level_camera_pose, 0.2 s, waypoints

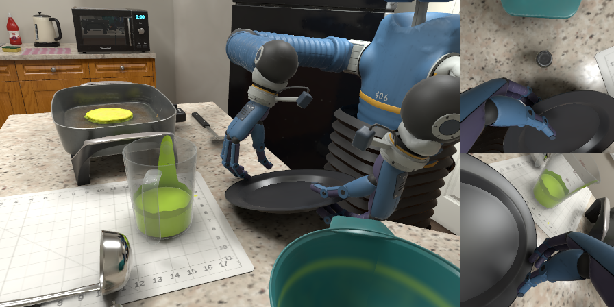R 75 338 648, 28 95 11, -89 30 -35, 43, tips 15 13 144, 24 71 143, 6 70 142, -10 71 137. L 178 309 484, -56 53 64, -35 -85 39, 27, tips 15 -19 144, 23 -61 142, 6 -61 142, -10 -62 137. Camera 371, 2 42 91, 100 -4 0
R519584412528595511411530465043t500500500i500500500m500500500r500500500 L545577371444553564465415539027t500500500i500500500m500500500r500500500

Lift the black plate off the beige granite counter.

R519585412529595511411531465047i501508501m500501500 L544577372444553564465415540024t500501500i500505500m500505500r500505500
